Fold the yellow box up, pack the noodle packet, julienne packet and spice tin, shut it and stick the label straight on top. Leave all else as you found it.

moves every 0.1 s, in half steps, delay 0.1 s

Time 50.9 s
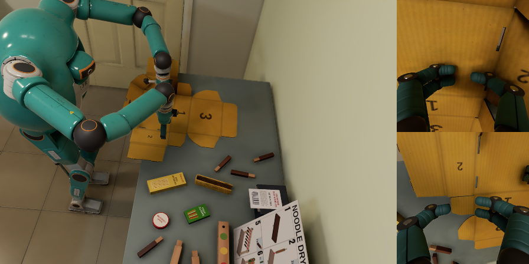C551 R490759458503599513506487599040t500471630i512528631m488528631e436694397 L480776516500600499505501600024t500521629i512480630m488480630e452715586

R547564487
R524556495
R508544501 Li500492505
R502530504
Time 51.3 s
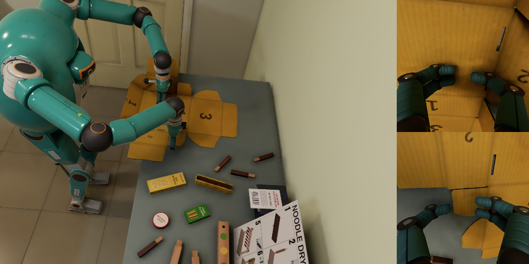C551 R498771456503599513506487599040t500471630i512528631m488528631e440702402 L480776516500600499505501600024t500521629i512480630m488480630e452715586

R502518504
Lt500505504
hold
Lm500492504
hold
R502504500
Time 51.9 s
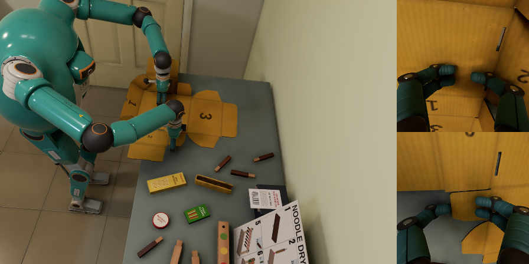C551 R498775456504599513506487599040t500471630i512528631m488528631e440704402 L480776516500600499505501600024t500521629i512480630m488480630e452715586

R502506500
R502508500 Lt500506504i500491505
R502508500
R502502500 L502502500500500500500
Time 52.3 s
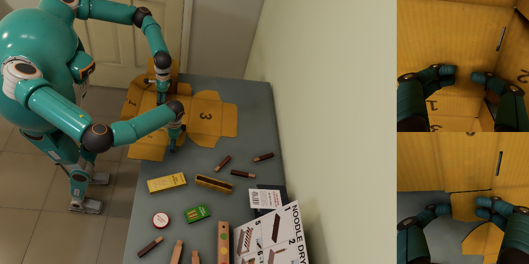C551 R498776456504599513506487599039t500471629i512528631m488528631e440704402 L480776516500600499505501600024t500521629i512480630m488479630e452715586

hold
Rt500499501 Lm500495503
Lt500502501i500495503m500497502
Li500496502m500499501
Lt500501500i500497502
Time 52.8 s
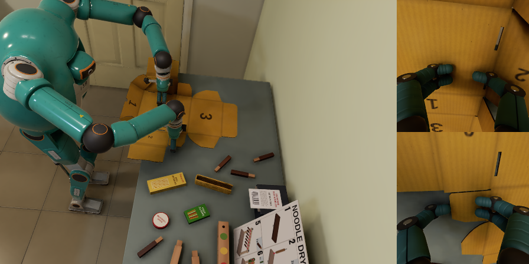C551 R498775456504599513506487599040t500471630i512528631m488528631e440704402 L481775516501600499505501600033t500525632i512476633m488475633e452714586

Lt500501499i500499500m500500499
R500502496502500500500 L500514500t500497497i500504497m500504497
R499502492502502500500 L500522500t500494496i500507496m500507496
R500504496 L498524502t500491496i500508497m500508497
R501504506 Lt500491497i500508498m500508498
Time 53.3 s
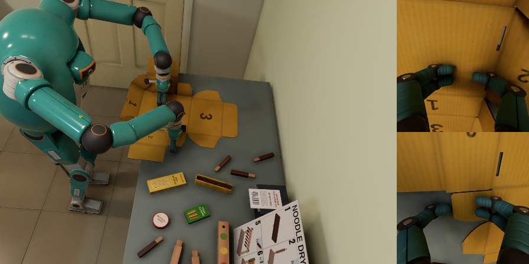C551 R498775455505599514507486599040t500471630i512528631m488528631e439704401 L481776516501600499505501600028t500523629i512479630m488478630e452715586

R501504512 Li500505499
R502504514 Lt500498500
R501502512 Lt500500502i500499502m500500502
R501502510 Lt500502503i500497503m500498503
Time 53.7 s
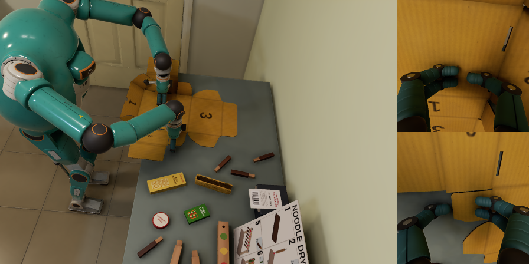C551 R498775457505599514507486599040t500471630i512528631m488528631e440704402 L481777515501600498505502600012t500515625i512486626m488485627e452715586

R503490510 Lt500504503i500496503m500497503
R503474510t500501500 Lt500505503m500496503
R501466512t500502499 Li500495503
R502466516 Lt500505503
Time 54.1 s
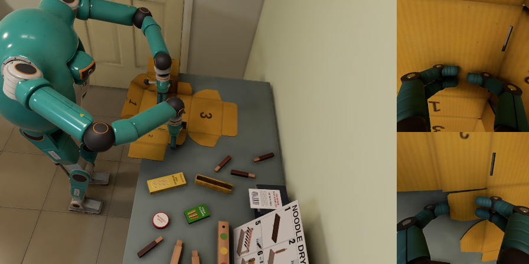C551 R498774459504599513507486599041t500469630i512528631m488528631e440703403 L481777515501600499505501600012t500515626i512486627m488485627e452715586

R502466522 Lm500495503
R503468526t500504498
R501480508 Lt500505503
R498492480
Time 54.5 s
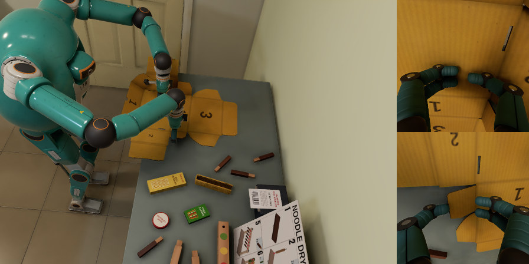C551 R499766462505599514507486599042t500469630i512528631m488528631e442700405 L481777516501600499505501600014t500516626i512485627m488485627e452715586

R498514462t500501500
R500540462t500499501 Li500495503
R499554476
R501550490e496518498
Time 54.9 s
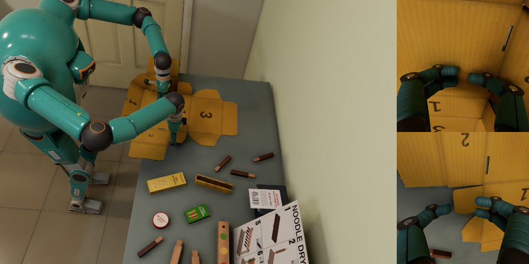C551 R498768456504599514507486599039t500472629i512528631m488528631e439701401 L481777516501600499505501600015t500517626i512485627m488485627e452715586

R503534508 Lt500504504
R502514522
R503502530
R504494534
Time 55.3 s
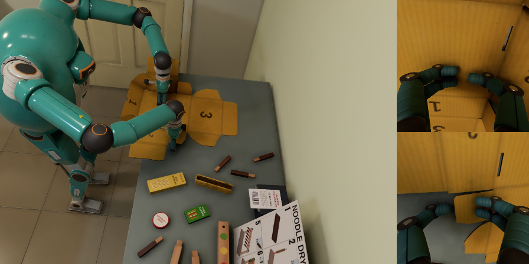C551 R498775457504599514507486599039t500471629i512528631m488528631e440705403 L481777516501600499505501600015t500517626i512485627m488484627e452715586

R504482532
R503468530
R503462530
R504462536
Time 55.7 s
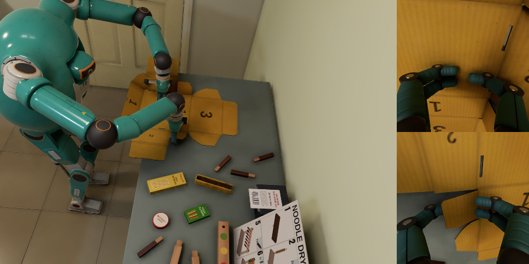C551 R499771464504599514507486599040t500470630i512528631m488528631e442703406 L481777516501600499505501600016t500517626i512484627m488484627e452715586

R505470544
R506482550
R506494554
R506506556t500501500e519500540
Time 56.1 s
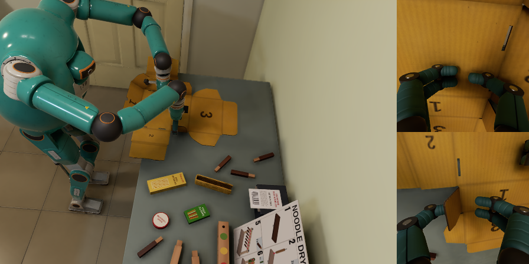C551 R500765473504599514507486599040t500470630i512528631m488528631e446701412 L481777516501600499505501600016t500517626i512484627m488484627e452715586

R504520552e517504540
R503530546t500501500
R504532538t500501500
R503536526
